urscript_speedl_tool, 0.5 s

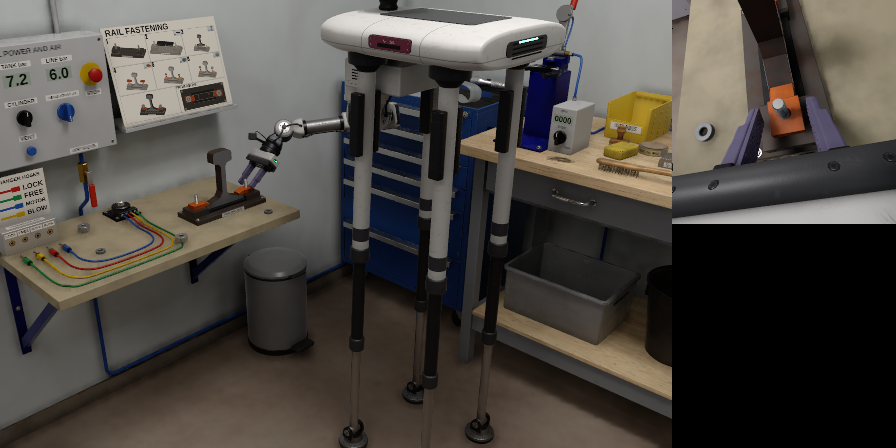R -299 815 2177, -53 65 -55, -71 1 70, 47. Base. Camera 880, 0 41 91, 100 0 0

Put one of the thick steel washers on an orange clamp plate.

speedl(in_tool([0.027, -0.128, -0.073, 0.00, 0.01, -0.02]), a=5)
rq_move(110)
set_base([0.000, 0.000, 0.000])
